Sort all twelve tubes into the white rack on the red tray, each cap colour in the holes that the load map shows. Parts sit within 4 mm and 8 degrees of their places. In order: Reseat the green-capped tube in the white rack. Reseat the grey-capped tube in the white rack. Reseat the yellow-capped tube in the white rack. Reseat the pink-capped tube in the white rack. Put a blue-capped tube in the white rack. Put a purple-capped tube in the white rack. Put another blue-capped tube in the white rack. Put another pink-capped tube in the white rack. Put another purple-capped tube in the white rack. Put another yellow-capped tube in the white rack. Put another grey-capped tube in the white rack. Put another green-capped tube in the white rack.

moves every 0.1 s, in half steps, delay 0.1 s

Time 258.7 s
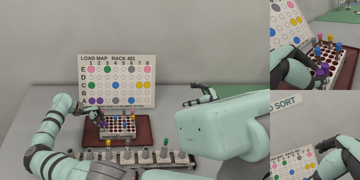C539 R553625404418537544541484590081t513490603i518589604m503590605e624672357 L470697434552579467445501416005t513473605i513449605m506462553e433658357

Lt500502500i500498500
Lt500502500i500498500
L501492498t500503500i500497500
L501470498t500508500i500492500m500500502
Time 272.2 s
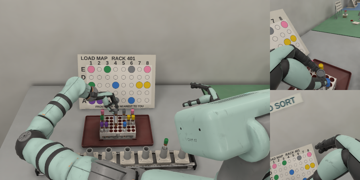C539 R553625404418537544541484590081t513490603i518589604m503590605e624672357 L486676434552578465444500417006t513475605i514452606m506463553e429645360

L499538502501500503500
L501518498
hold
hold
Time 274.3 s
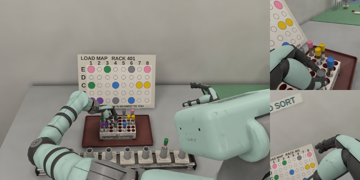C539 R553625404418537544541484590081t513490603i518589604m503590605e624672357 L486696436550579464444497417006t513475605i514452606m506463553e435656362

hold
hold
L503500499t500495499i500505499
Lt499500500i500501500
L502500496t500501500i500499500
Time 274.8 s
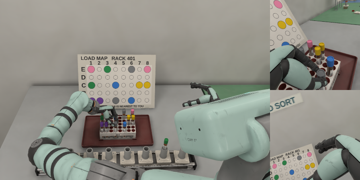C539 R553625404418537544541484590081t513490603i518589604m503590605e624672357 L486697436550579464444497417006t513476605i513451606m506463553e435656362

L502500496t500502500i500499500
Lt500502500i500498500
L501494498t500503500i500497500
L501474498t500507499i500490499m500500502
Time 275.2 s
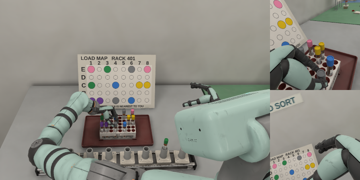C539 R553625404418537544541484590081t513490603i518589604m503590605e624672357 L486697435550579464444497417009t513478605i513449606m506463553e435656362

L503450497t500510499i499487499m500501507
L508434492500496500500t500506499m500501506
L514428488500494500500t500502500m500500505
L520434485501492498500m500500503
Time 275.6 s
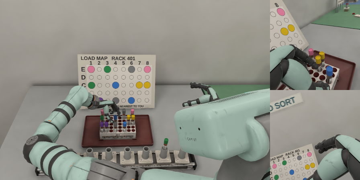C539 R553625404418537544541484590081t513490603i518589604m503590605e624672357 L487686435550579465445497416023t513486604i513437606m506464559e432652362

L528444480501492498500
L537456475499492497500m500500502
L544466469499490497500
L556478461501488498500
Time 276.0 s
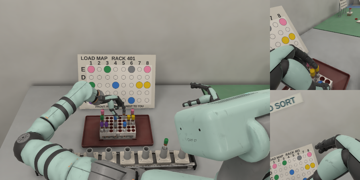C539 R553625404418537544541484590081t513490603i518589604m503590605e624672357 L494676431553579468451498413023t513485605i512436605m506464562e428645359

L566488454501486498500
L574494449501484498500
L581496444501484498500
L584496441501484498500
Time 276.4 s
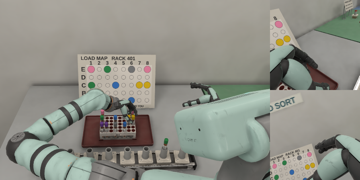C539 R553625404418537544541484590081t513490603i518589604m503590605e624672357 L509674421557579475461499408023t513485605i512436605m506463562e425642356

L584498441499482497500
L586498443499484497500
L583500444501484498500
L574506449501486498500
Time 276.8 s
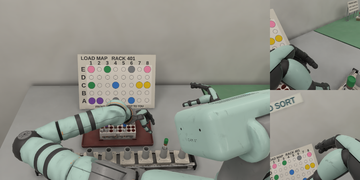C539 R553625404418537544541484590081t513490603i518589604m503590605e624672357 L527674409560578482473499404023t513485605i512436605m506463562e428644359

L564512458501490498500
L543518471501494498500
L522522484
L508514492
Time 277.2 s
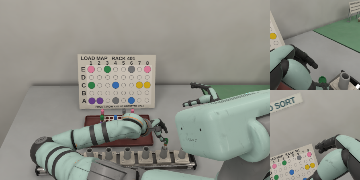C539 R553625404418537544541484590081t513490603i518589604m503590605e624672357 L539678401562577487480500402023t513485605i512436605m506463562e436656363

hold
hold
hold
L503514499t500497500i500504500
L502528501t500495500i500506500
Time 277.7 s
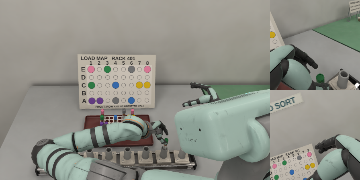C539 R553625404418537544541484590081t513490603i518589604m503590605e624672357 L539679401562577487479500402023t513485605i512436605m506463562e437658363

L503518499t500495500
L501504498t500495500i500506500
L501498498t500496500i500506500
Lt500495500i501506500
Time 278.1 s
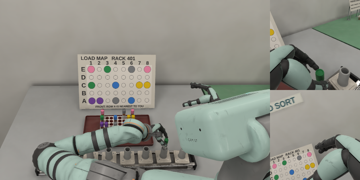C539 R553625404418537544541484590081t513490603i518589604m503590605e624672357 L540684401562577487479500402015t513481605i513442606m506463562e437661361

Lt500495500i501506500
Lt500495500i501506500
Lt499495500i500506500
Lt500499499i500503499
